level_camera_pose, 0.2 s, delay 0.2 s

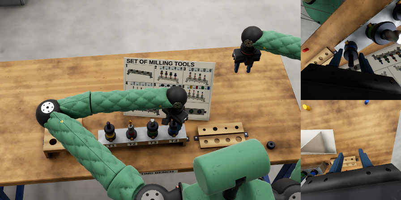R 416 1374 1132, 0 100 0, 99 0 13, 47. L 102 1481 903, 0 100 0, -70 0 71, 49. Base. Camera 2426, 0 82 57, 100 0 0
R604843533500600500599500513047 L525870476500600500430500571049 B500500500

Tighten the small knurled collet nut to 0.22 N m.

R604844533 L526870476501600500400501500049
